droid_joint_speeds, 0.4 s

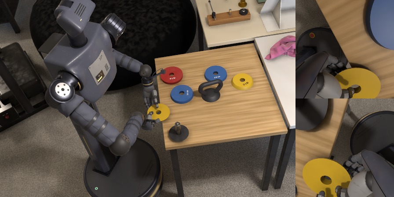R joints 52 7 -125 91 32 -30 -163, 242 147 23, -17 91 -37, 11 -36 -93, 33, tips 15 22 124, 22 70 126, 4 70 125, -12 72 122, -27 74 109. L joints -44 12 7 114 39 -58 122, 233 222 22, 59 -67 -46, 36 -30 88, 35, tips 15 -23 125, 21 -72 126, 4 -72 125, -13 -74 122, -28 -74 109. Torso joints 810. Base. Camera 974 -872 1640, -38 53 -76, 89 44 -14

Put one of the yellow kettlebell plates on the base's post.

[-0.06, 0.02, -0.01, -0.01, -0.09, 0.00, 0.03, 0.70, 0.000, 0.000, 0.000, 0.000, 0.000, 0.000, 0.000, 0.000, 0.000, 0.000, 0.000, 0.000, 0.000, 0.000, 0.000, -0.05, -0.02, -0.01, 0.01, -0.01, 0.03, -0.02, 0.65, 0.000, 0.000, 0.000, 0.003, 0.000, -0.002, 0.000, 0.000, 0.000, 0.002, 0.002, 0.001, 0.000, 0.000, 0.000, 0.000, 0.000, 0.000, 0.000]
